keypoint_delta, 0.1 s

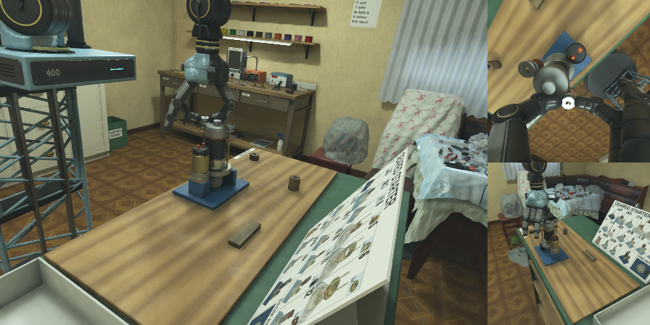R -86 216 789, 1 100 0, -98 1 -17, 18, tips 0 -23 158, 30 95 177, 0 19 159, -30 96 176. Base. Camera 426, 4 38 92, 100 -10 0

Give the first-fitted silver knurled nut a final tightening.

R499500502496500499505500500t500500500i500500500m500499500r500500500 B500500500
